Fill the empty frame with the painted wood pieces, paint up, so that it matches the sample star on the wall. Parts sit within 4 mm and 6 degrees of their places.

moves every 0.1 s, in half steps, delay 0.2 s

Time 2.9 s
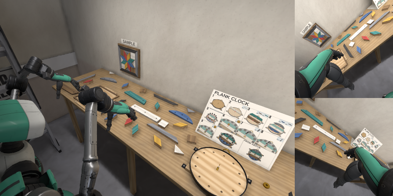C535 R469621380500600500572500569096t515488623i521606624m504606625r487607622l472604602e457625296 L388624441500600500428500431096t515512623i521394624m504394625r487393622l472396602e306619457

hold
R498492499 L498492499e510502506
R496474495501500498500e509496512 L496474495501500498500e525502513
R494454494e512490522 L494456494e534494514
R496446495e509480527 L496446495e538486511
R497448498e503468518 L498450496e532480505
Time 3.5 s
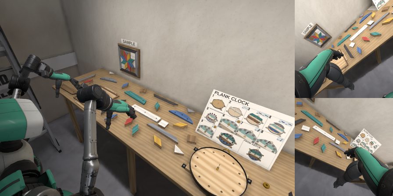C535 R469617379501600500572499569096t515488623i521606624m504606625r487607622l472604602e457624296 L388620440501600500428501431096t515512623i521394624m504394625r487393622l472396602e308619459

R500456500e498466511 L500458500e522478502
R502464501e497468505 L502464501e516478501
R502464504e498468508 L503462502e513474498
R502468504e497468505 L505466503e502470497
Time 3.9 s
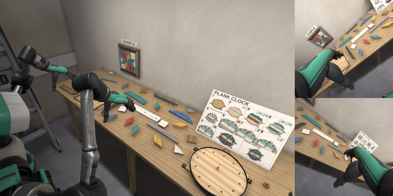C535 R469607379501600500572499569096t515488623i521606624m504606625r487607622l472604602e458618300 L387610440501600500428501430096t515512623i521394624m504394625r487393622l472396602e314615460

R505484503499500502500e498480503 L504482505499500502500e495476497
R502500504e502500504 L502500504
R502506504
hold
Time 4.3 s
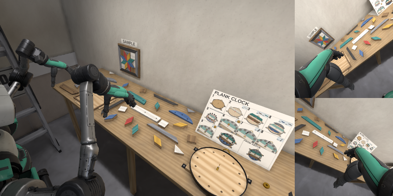C535 R469602379500600500572500569096t515488623i521606624m504606625r487607622l472604602e457612301 L388604441500600500428500430096t515512623i521394624m504394625r487393622l472396602e315609459

L500496500
hold
B501501500
B503503501
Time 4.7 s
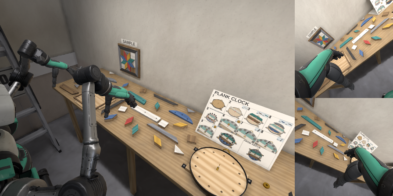C535 R470603380500600500572500569096t515488623i521606624m504606625r487607622l472604602e458613302 L388605441500600500428500430096t515512623i521394624m504394625r487393622l472396602e315610459

B507506501
B512510502
B517513503
B521517504
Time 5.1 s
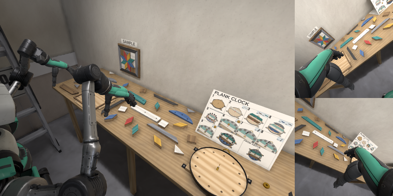C535 R469602382500600500572500570096t515488623i521606624m504606625r487607622l472604602e458613304 L388605443500600500428500430096t515512623i521394624m504394625r487393622l472396602e315609461

B525520504
B528523505
B531525506
B534528506
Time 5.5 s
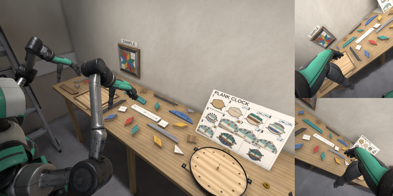C535 R471602396500600500571500570096t515488623i521606624m504606625r487607622l472604602e460613316 L389605456500600500429500429096t515512623i521394624m504394625r487393622l472396602e315609472

B537530506
B539531507
B540532507
B541534507
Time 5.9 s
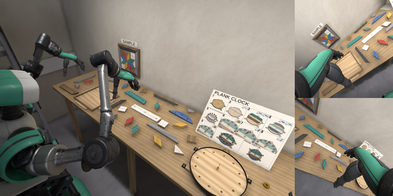C535 R472602417500600500570500572096t515488623i521606624m504606625r487607622l472604602e462613336 L389605475500600500430500428096t515512623i521394624m504394625r487393622l472396602e315609489

B542535508
B542534508
B542534508
B541533507
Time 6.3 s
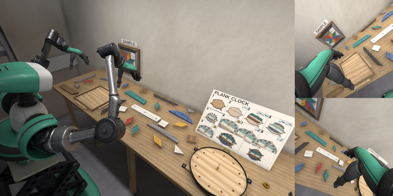C535 R473602442500600500568500573096t515488623i521606624m504606625r487607622l472604602e465613361 L388605499500600500432500427096t515512623i521394624m504394625r487393622l472396602e315609510

B540532507
B538530507
R499498497 B535529506
B532527506
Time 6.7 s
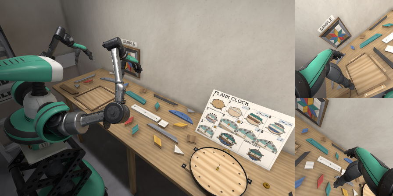C535 R474602467500600500567500575096t515488623i521606624m504606625r487607622l472604602e467613385 L388605521500600500434500425096t515512623i521394624m504394625r487393622l472396602e314609532

B530524505
B527521505
B522518504
B518515503
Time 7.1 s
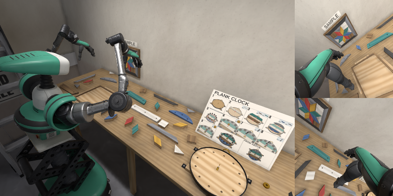C535 R473602486500600500565500576096t515488623i521606624m504606625r487607622l472604602e469613405 L387605539500600500435500424096t515512623i521394624m504394625r487393622l472396602e313609549

B514512502
B510508502
B505504501
hold
